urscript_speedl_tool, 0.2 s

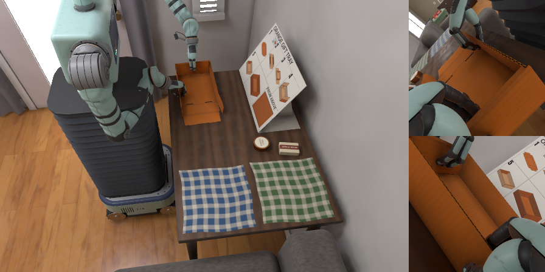R -127 1038 1038, 10 99 3, 93 -10 34, 0, tips 14 35 102, 14 45 103, 4 43 105. L -72 1029 1232, 0 100 -1, -16 1 99, 17, tips 13 -26 103, 18 -55 104, 4 -56 104. Base. Camera 1063, -1 79 61, 100 1 0

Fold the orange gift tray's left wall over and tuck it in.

speedl(in_tool([0.000, 0.000, 0.000, 0.00, 0.00, 0.00]), a=5) # right
rq_move(255) # right
set_thumb([0.000, 0.000, 0.000]) # right
set_index([0.000, 0.000, 0.000]) # right
set_middle([0.000, 0.000, 0.000]) # right
speedl(in_tool([0.002, 0.005, 0.000, 0.00, 0.00, 0.00]), a=5) # left
rq_move(250) # left
set_thumb([-0.001, -0.020, -0.007]) # left
set_index([0.000, 0.010, -0.004]) # left
set_middle([0.000, 0.006, 0.001]) # left
set_base([0.000, 0.000, 0.00])
